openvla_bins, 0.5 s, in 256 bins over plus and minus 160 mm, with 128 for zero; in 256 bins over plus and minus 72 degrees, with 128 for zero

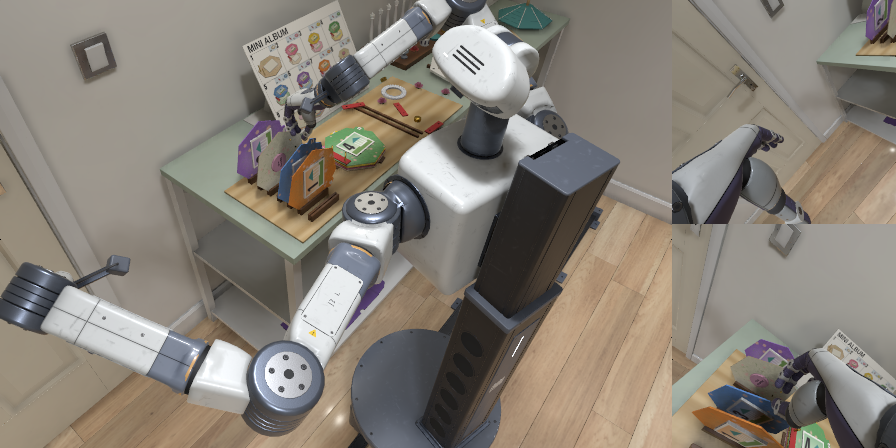R -85 -218 1183, -10 64 76, -77 -53 35, 13, tips 15 33 124, 23 61 125, 6 61 126, -10 40 66, -22 39 60. L -420 158 812, -1 69 72, 58 59 -55, 96, tips 15 12 123, 21 -106 124, 4 -106 125, -13 -107 122, -28 -104 102. Base. Camera 925, 1 -69 -72

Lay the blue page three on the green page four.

129 148 148 128 128 128 8 128 132 128 128 125 128 128 123 128 128 128 128 128 128 128 128 128 128 128 128 128 255 128 128 128 128 128 128 128 128 128 128 128 128 128 128 128 128 128 128
